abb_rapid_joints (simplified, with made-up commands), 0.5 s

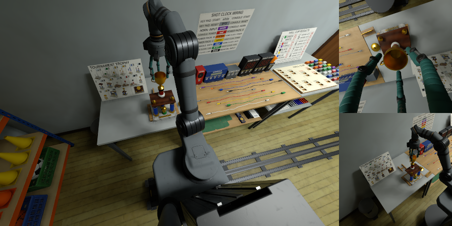R joints 4 -11 20 69 -35 110 -53, 583 35 1119, 1 0 -100, -42 91 0, 83. Torso joints 742. Base. Head -17 56. Camera 8 148 1564, 53 -16 -83, -29 -96 0
MoveAbsJ [4.1,-11.2,20.5,68.9,-35.3,109.6,-53.2], v10, fine, tool0;
g_MoveTo 83.4;
Set_torso [742.2];
Set_base [0.0,0.0,0.0];
Set_head [-17.0,56.2];

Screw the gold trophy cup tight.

MoveAbsJ [4.3,-11.4,21.0,69.1,-35.0,109.2,-54.8], v10, fine, tool0;
g_MoveTo 70.4;
Set_base [0.0,0.1,0.0];
